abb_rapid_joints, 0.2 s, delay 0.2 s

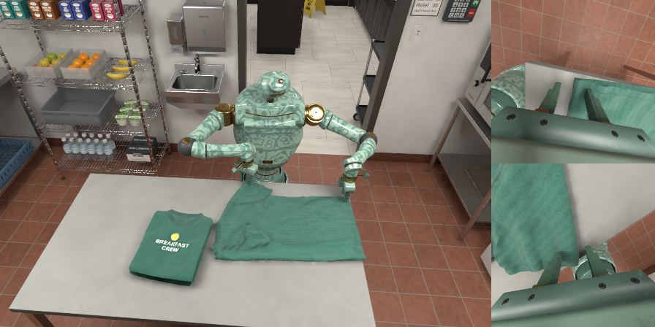R joints 101 38 -95 133 -129 105 91, 370 -120 22, 0 0 -100, -48 -88 0, 45. L joints 62 66 -46 110 121 -126 -13, 471 376 20, 0 1 -100, 100 -7 0, 45. Torso joints 224. Base. Camera 1674 -106 1297, -75 -1 -66, -1 100 0
T_ROB_R: MoveAbsJ [101.1,37.8,-94.6,132.9,-128.6,104.8,91.0], vmax, fine, tool0;
T_ROB_R: g_MoveTo 45.4;
T_ROB_L: MoveAbsJ [62.4,66.3,-45.8,109.9,121.3,-125.8,-13.4], vmax, fine, tool0;
T_ROB_L: g_MoveTo 45.3;
Set_torso [224.2];
Set_base [0.0,0.0,0.0];

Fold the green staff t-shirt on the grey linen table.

T_ROB_R: MoveAbsJ [100.3,37.8,-95.2,132.7,-129.6,104.2,91.2], vmax, fine, tool0;
T_ROB_L: MoveAbsJ [61.2,66.1,-45.6,109.7,119.8,-124.7,-14.3], vmax, fine, tool0;
Set_base [0.1,-0.1,0.0];
